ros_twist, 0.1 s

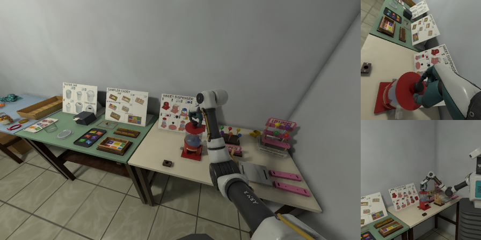R 608 -267 254, 4 -6 -100, 88 48 1, 23, tips 15 21 124, 15 73 125, 6 43 74, -9 40 65, -21 39 59. Base. Camera 91 -27 681, 78 -22 -59, -27 -96 1

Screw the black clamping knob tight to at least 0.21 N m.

twist: {linear: {x: -0.007, y: 0.003, z: 0.002}, angular: {x: -0.42, y: -0.56, z: 1.96}}
gripper: {position: 0.023}
thumb: {thumb_x: 0.000, thumb_y: 0.000, thumb_z: 0.000}
index: {index_x: 0.000, index_y: 0.000, index_z: 0.000}
middle: {middle_x: 0.000, middle_y: 0.000, middle_z: 0.000}
ring: {ring_x: 0.000, ring_y: 0.000, ring_z: 0.000}
little: {little_x: 0.000, little_y: 0.000, little_z: 0.000}
cmd_vel: {linear: {x: 0.000, y: 0.000}, angular: {z: 0.00}}
